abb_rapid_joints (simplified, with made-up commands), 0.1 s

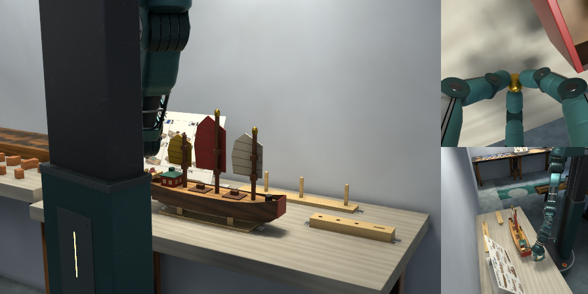R joints -65 26 67 -20 -57 -149, 322 451 791, 1 0 -100, -77 -63 -1, 12, tips 0 -14 152, 13 7 153, -13 7 152. Torso joints 698. Base. Camera -812 -935 1377, 74 63 -24, 65 -76 0
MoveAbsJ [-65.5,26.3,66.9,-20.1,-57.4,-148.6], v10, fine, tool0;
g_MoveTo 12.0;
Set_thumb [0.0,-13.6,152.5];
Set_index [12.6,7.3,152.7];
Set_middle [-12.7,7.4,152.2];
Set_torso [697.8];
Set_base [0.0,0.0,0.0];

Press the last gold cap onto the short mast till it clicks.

MoveAbsJ [-65.0,20.0,85.3,-18.9,-69.8,-151.0], v800, fine, tool0;
g_MoveTo 0.0;
Set_thumb [0.0,-4.9,148.4];
Set_index [1.5,0.8,146.8];
Set_middle [-2.2,1.6,146.6];
Set_base [0.2,0.0,0.0];
